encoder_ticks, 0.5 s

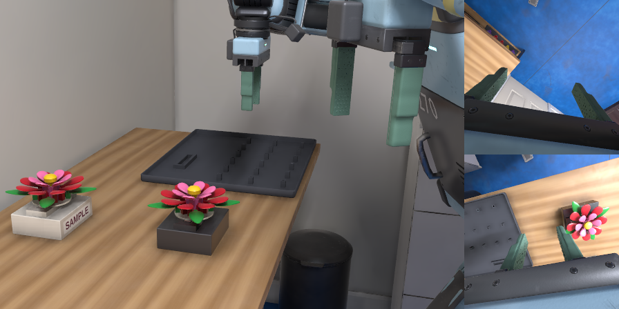R joints 115 41 -77 121 98 -101 96, 406 -158 234, 0 1 -100, 28 96 1, 50. L joints 131 77 -72 130 -64 113 -107, 321 345 331, 1 0 -100, -25 97 0, 110. Torso joints 432. Base. Camera 475 902 470, -3 -95 -31, -100 3 2
3355,2520,1172,3420,3160,899,3142,50,3535,2919,1230,3522,1321,3334,835,110,432,0,0,2048

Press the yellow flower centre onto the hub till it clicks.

done
